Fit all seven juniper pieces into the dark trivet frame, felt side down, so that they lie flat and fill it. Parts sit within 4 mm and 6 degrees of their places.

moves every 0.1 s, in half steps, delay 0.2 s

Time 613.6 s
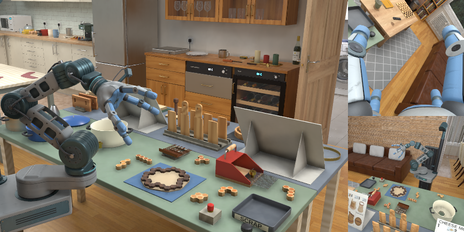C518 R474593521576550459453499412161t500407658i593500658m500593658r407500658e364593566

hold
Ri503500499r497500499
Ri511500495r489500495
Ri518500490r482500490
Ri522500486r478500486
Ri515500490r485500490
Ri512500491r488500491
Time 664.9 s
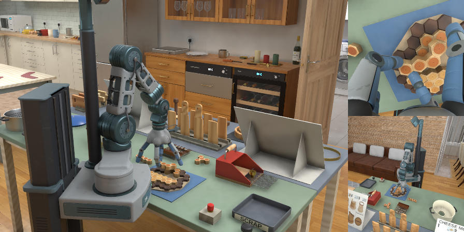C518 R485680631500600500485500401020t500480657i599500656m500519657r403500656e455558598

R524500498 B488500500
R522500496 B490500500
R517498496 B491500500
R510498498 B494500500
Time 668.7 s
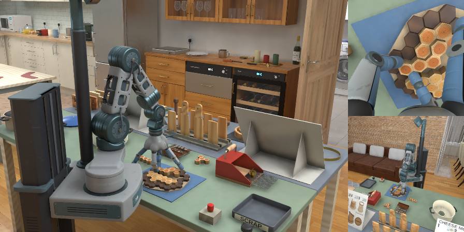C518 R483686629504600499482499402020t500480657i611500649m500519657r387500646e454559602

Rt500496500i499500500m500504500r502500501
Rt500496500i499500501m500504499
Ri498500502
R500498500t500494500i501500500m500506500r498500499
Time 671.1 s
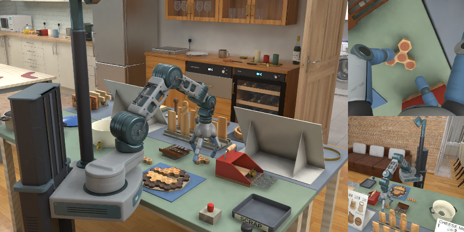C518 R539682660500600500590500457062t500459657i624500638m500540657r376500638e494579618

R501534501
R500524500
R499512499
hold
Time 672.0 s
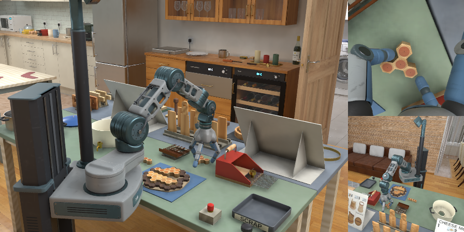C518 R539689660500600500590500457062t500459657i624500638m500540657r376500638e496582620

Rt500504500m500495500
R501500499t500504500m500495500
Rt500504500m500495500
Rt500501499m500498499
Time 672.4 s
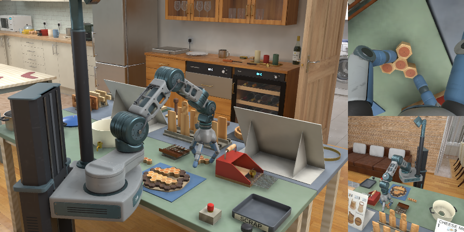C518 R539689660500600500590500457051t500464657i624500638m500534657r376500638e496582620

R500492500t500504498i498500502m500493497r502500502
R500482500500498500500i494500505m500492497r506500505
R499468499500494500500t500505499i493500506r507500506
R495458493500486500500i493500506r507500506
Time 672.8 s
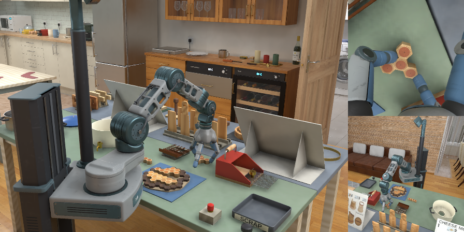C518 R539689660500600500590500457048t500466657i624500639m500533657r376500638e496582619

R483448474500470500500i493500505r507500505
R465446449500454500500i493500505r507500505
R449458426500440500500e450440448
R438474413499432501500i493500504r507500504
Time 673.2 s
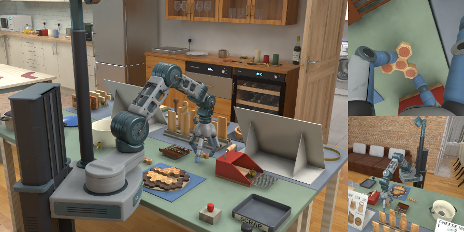C518 R538680658500600500595500468047t500466657i616500645m500532657r384500645e493576616

R433488408499430501500
R434496404499438501500i494500504r506500504
R434502404499458501500i495500503r505500503
R434506406499478501500
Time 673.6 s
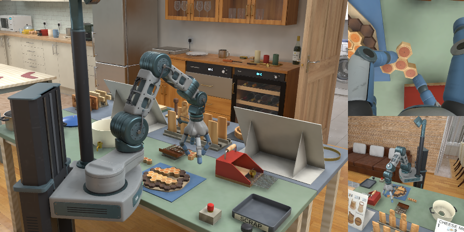C518 R523674638501600501598499522047t500466657i607500651m500532657r393500651e479562599

R438510413
R447516424e459490471
R464526451e479498497
R479530475e501504514
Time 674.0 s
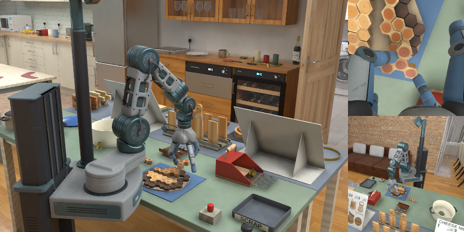C518 R511675621501600501593499536047t500466657i603500653m500532657r397500653e471558590

R494520489497500500500e508504512
Re503504506
R500500500
hold
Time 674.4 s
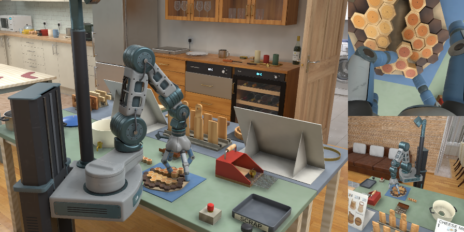C518 R506680613500600500593500536047t500466657i603500653m500532657r397500653e469557591

hold
R501502501499500501500
R504504504
R504506504
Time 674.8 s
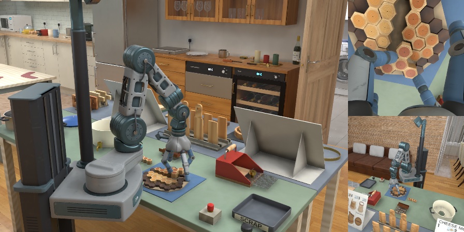C518 R506680613500600500593500536047t500466657i603500653m500532657r397500653e469558591

R501506501e499504513
R500510500
R499514499
R501518499
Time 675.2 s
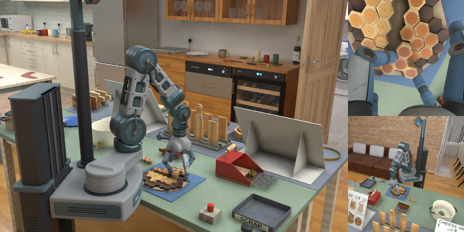C518 R507681614499600499593501536047t500466657i603500653m500532657r397500653e470558593

R500520500
R500512500e503506511
Re495504506
hold
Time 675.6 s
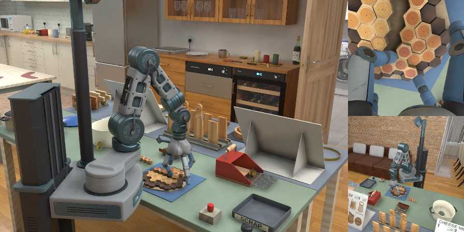C518 R507685614500600499593501536047t500466657i603500653m500532657r397500653e473559595

R500500500
Rt500504499m500495499
R500502500t500501500m500498500
Rt500499500m500501500
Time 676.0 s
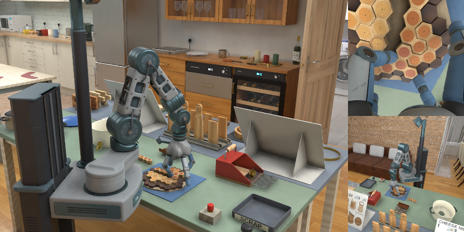C518 R507686614500600499593501536047t500466657i603500653m500532657r397500653e472560596

Rt500497500m500503500
R500500500t500496500m500504500
hold
Rt500499500i508500495m500503500r492500495
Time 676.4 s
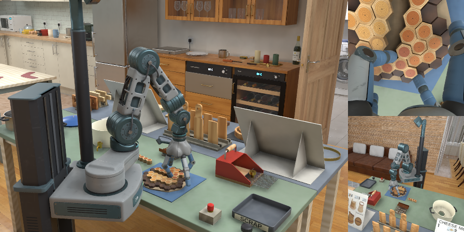C518 R507686614500600499593501536051t500464657i603500653m500534658r397500653e473560596

R500498500t500506500i521500485m500494500r479500485
R500482500t500512500m500488500
R499462501500498500500t500512500m500488500e456492492
R491454510500496500500t500502499m500497499e442492495
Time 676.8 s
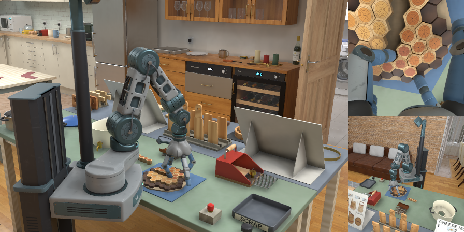C518 R507686614500600499593501536054t500463657i610500649m500536658r389500649e472560596

R477456525499494499500t500505498i498500502m500492497r502500502e443492499
R460468550499490499500t500504500i501500499m500498500r499500499e448494506
R442478572500484500500t500503500i499500500m500496499r501500500e453498516
R431488586501480501500t500503499i498500502m500495498r502500502e459502524
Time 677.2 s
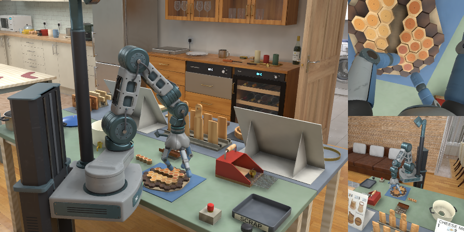C518 R505677617500600499592500539035t500472657i623500639m500526657r377500639e462558595

R429494589501478501500t500499501i502500499m500502501r499500499
R429498589500476500500t500502500i501500500m500498500r499500500
R427500591500476500500t500503499i496500503m500496499r504500503
R426504589501476501500t500504498i493500506r506500506
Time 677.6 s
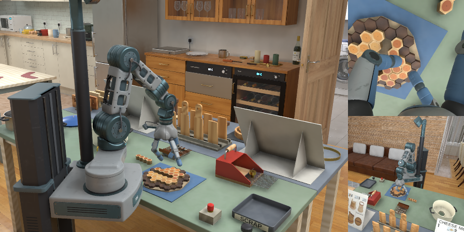C518 R491674634500600500586500551025t500477656i622500640m500521656r378500640e453558599

R429506589501478501500t500499501i502500498m500503502r498500498
R434514583501480501500m500505502
R441522573501484501500
R460532550503490500500
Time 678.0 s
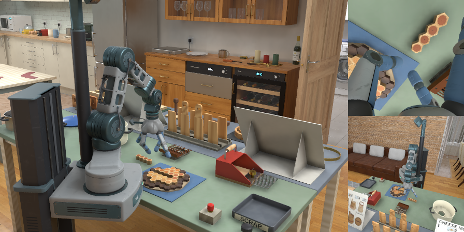C518 R475674653500600499576500565021t500479656i619500643m500519655r381500642e447561608

R480538525503494500500
R493526507
hold
hold
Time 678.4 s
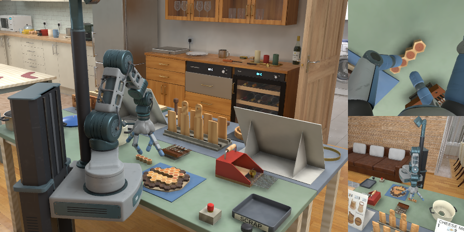C518 R466681665500600500570500572028t500477657i624500638m500523657r376500639e446565618

hold
R503516500
R500532500
R500532500
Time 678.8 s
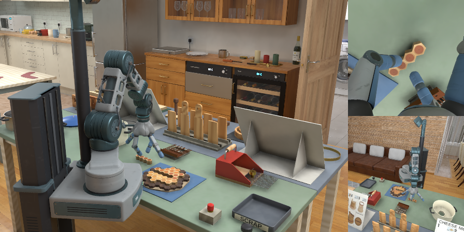C518 R465682665500600500570500572028t500477657i624500638m500523657r376500638e446566619

R500524500
R500514497
hold
hold
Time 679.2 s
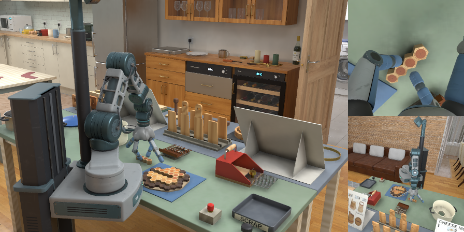C518 R465688665500600500570500572028t500477657i624500638m500523657r376500638e448568622

hold
R500500500t500505500m500496500
R500502500
Rt500505500m500496500
Rt500505500m500495500
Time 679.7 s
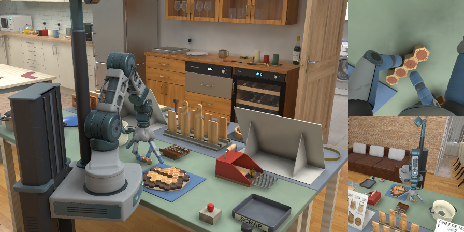C518 R465689665500600500570500572026t500478658i624500638m500523657r376500638e448568622

Rt500505500
Rt500505500m500495500
Rt500502498m500497498
R500492500t500504497i495500504m500492496r503500502
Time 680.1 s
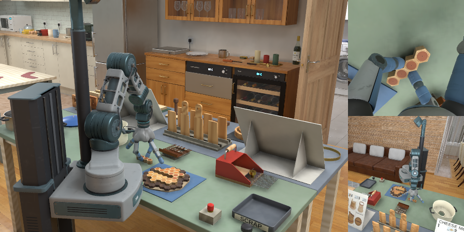C518 R465689665500600500570500572015t500484658i624500638m500518658r376500638e448568622

R500482500i493500506m500492495r506500505
R501466499500498500500t500505498m500491496r507500506
R507450490i493500505r507500505
R521444460500498500500i493500505m500492497r507500505
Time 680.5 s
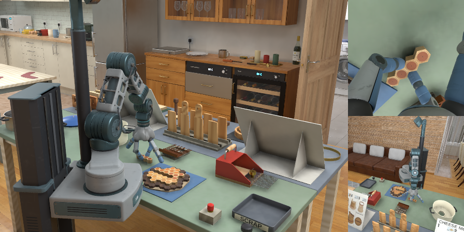C518 R465687665500600500570500572014t500485657i620500641m500517657r379500641e447567621

R538446426500496500500i493500505r507500505
R550462402499494501500i493500505r507500505
R558480390497494500500i493500505r507500505
R559494386499494499500i493500504r507500504
